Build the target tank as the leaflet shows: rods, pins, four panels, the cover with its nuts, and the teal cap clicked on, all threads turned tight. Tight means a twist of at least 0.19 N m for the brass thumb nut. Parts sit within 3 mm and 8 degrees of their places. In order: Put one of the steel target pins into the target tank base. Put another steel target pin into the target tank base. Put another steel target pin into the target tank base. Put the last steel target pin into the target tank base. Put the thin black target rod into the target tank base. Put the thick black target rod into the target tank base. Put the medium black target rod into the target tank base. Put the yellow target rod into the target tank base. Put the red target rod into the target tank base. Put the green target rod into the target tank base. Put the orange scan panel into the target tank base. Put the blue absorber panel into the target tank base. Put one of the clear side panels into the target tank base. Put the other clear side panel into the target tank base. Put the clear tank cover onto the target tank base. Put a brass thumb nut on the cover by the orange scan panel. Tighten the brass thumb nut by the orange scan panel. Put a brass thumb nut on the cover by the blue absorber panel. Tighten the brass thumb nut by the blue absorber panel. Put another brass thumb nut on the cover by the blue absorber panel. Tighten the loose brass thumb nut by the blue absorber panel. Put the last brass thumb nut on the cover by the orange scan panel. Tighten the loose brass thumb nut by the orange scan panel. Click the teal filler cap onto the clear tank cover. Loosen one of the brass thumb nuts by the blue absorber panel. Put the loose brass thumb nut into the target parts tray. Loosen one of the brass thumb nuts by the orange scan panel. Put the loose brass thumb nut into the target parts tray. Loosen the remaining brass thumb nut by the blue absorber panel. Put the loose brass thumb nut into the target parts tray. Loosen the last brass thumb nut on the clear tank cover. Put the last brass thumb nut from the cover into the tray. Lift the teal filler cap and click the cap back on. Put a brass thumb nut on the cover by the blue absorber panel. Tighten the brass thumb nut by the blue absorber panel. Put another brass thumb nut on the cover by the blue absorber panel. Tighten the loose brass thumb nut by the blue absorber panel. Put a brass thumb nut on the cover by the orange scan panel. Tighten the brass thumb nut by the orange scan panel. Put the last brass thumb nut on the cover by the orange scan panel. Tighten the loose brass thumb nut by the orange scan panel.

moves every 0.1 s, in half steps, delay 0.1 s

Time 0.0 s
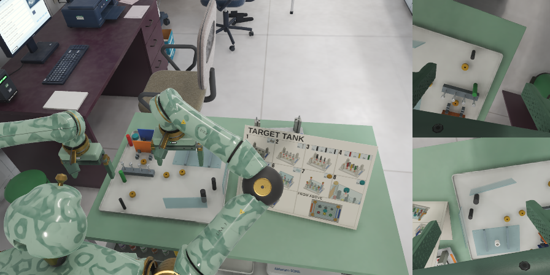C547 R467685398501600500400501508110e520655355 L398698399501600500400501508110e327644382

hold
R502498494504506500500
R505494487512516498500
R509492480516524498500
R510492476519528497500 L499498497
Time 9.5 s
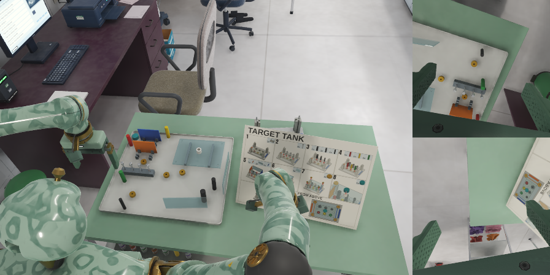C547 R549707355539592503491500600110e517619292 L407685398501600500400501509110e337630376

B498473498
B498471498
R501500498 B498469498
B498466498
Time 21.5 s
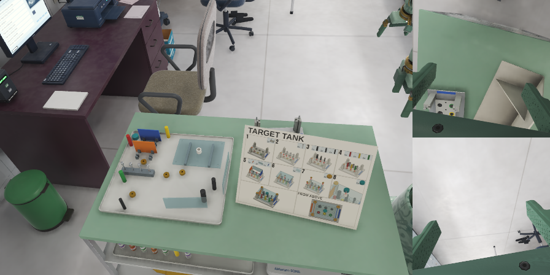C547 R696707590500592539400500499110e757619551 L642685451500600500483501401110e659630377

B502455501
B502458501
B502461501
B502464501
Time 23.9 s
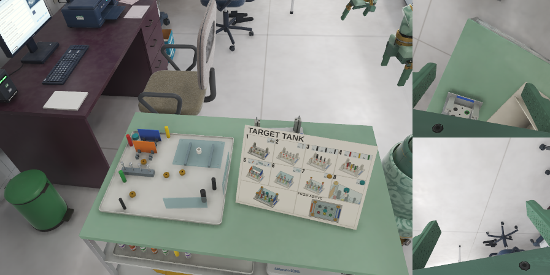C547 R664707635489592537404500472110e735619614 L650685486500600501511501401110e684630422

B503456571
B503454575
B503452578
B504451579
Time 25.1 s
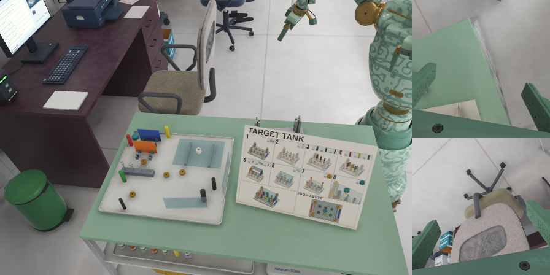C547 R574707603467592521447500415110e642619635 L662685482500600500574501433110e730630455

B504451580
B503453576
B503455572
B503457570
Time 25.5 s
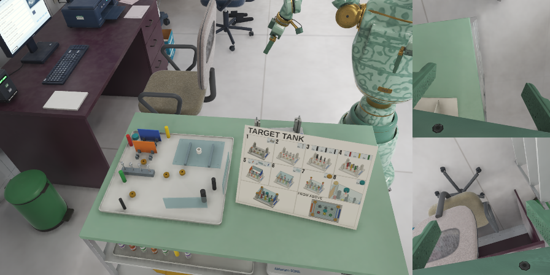C547 R553707579463592512468500405110e611619626 L666685483500600500588501452110e739630473

B503460566
B502462561
B502466555
B502469550
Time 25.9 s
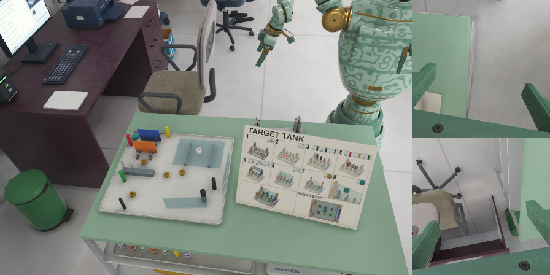C547 R539707557461592505487500401110e586619613 L669685484500600500595501470110e743630489

B501473544
B501476539
B501480533
B500484525
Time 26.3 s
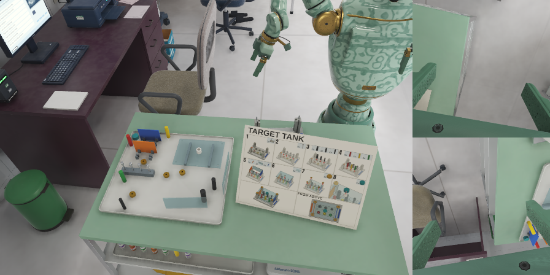C547 R533707540461592500500500400110e572619602 L671685485500600500598501483110e743630500

B500488519
B500492513
hold
B500496502
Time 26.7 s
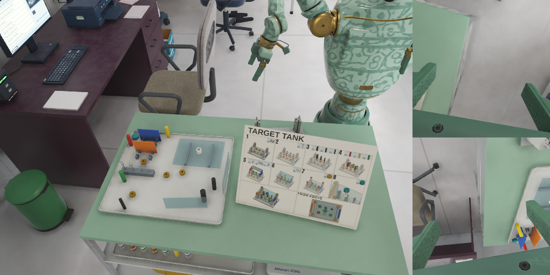C547 R531707534461592498505500400110e566619596 L672685486500600500599500488110e743630505

B500491503
B500483505
B499475507
B499468509
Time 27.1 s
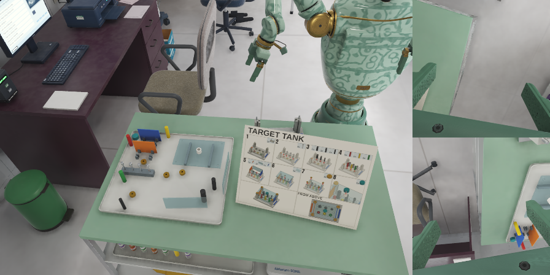C547 R527707533461592497506500400110e561619596 L669685486499600500599501489110e740630507

B499461512
B499457513
B499453514
B499451515
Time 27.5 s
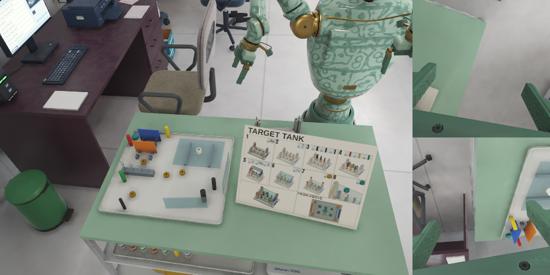C547 R512707530461592496510500400110e545619594 L655685489499600500600501492110e727630511

B499450515
B500450515
B500452514
B499456513
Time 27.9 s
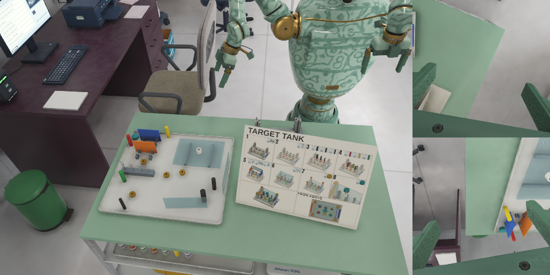C547 R493707526461592494514500401110e524619591 L638685491500600500600501497110e709630516

B499461512
B499467510
B499473508
B500481505
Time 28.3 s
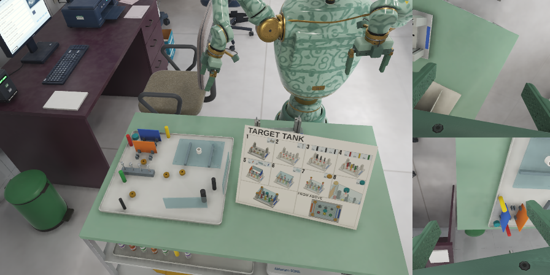C547 R479707522462592493518500402110e507619588 L625685492500600500600500500110e695630520

B500490503
hold
hold
hold
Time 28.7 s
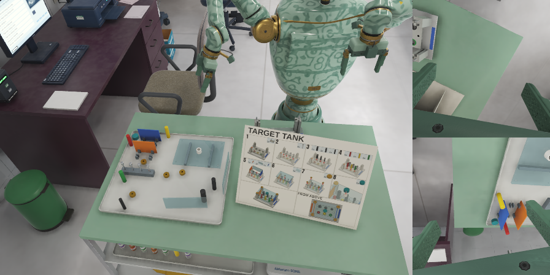C547 R476707521462592493518500402110e502619587 L623685492500600500600500501110e690630521

hold
hold
B500497501
B499492503
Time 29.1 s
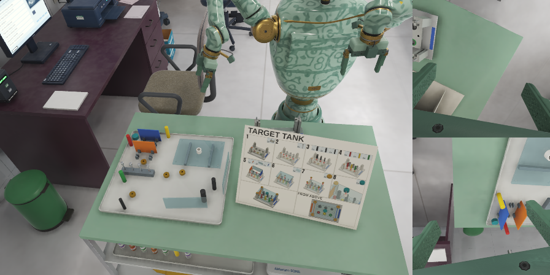C547 R476707521462592493518500402110e502619587 L622685492499600500600501501110e690630521

B498487505
B497481506
B496475508
B495470510
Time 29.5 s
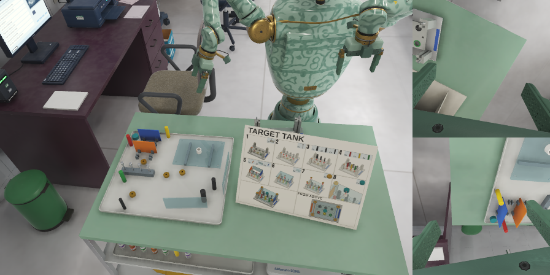C547 R471707520462592492520500402110e497619586 L618685493499600500600501503110e686630523

B495466511
B494462513
B493459514
B493455515
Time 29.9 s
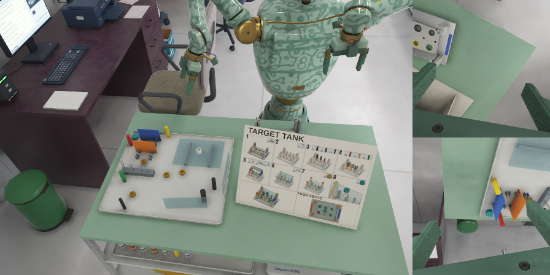C547 R458707517462592491524500403110e482619585 L606685495499600500600501506110e674630527

B493453516
B493452516
B493451516
B493451517
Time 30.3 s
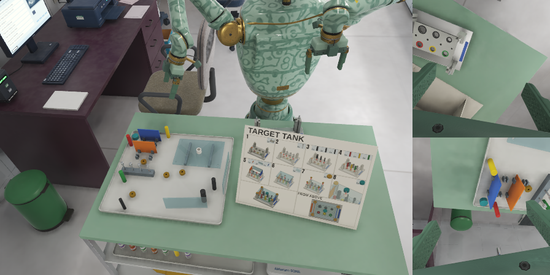C547 R442707513463592489528500404110e463619581 L590685498499600500599501511110e657630533

B493452516
B493454515
B493456514
B494459514
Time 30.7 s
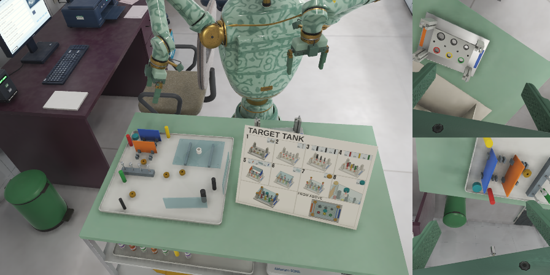C547 R425707507463592487533500405110e443619577 L574685500500600500599500516110e639630538

B494463513
B495467511
B496472509
B496477507
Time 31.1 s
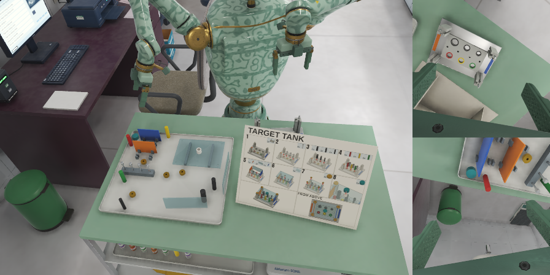C547 R413707503464592486536500407110e427619573 L562685501500600500598500519110e624630541

B497483506
B498488504
hold
hold
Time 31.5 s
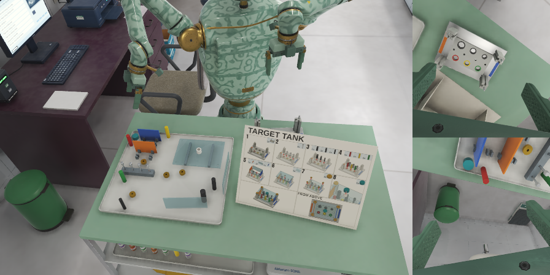C547 R407707501464592485537500407110e420619571 L556685501500600500598500521110e617630543

hold
hold
hold
hold
